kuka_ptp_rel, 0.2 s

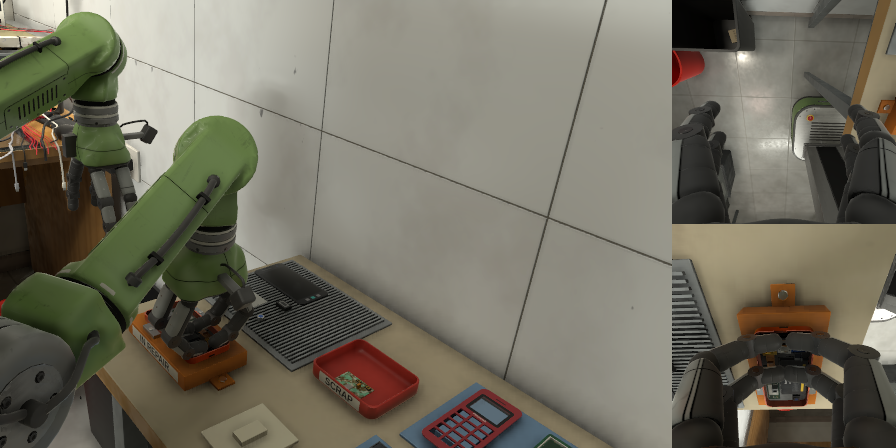R joints -27 -19 57 73 133 138 -23, 417 5 768, 1 12 -99, -100 1 -1, 3, tips 18 -9 130, 18 10 130, -18 6 129, -18 -6 129. L joints 17 -36 89 58 58 -146 132, 421 299 826, 0 0 -100, 0 -100 0, 126, tips 18 74 147, 18 -74 147, -18 -74 147, -18 74 147. Torso joints 620. Base. Camera 103 -520 1205, 65 65 -40, 73 -67 10

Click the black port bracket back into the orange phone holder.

R: PTP_REL {A1 0.02, A2 0.03, A3 -0.44, A4 0.14, A5 0.33, A6 -0.47, A7 0.29}
R: GRIP(0.0)
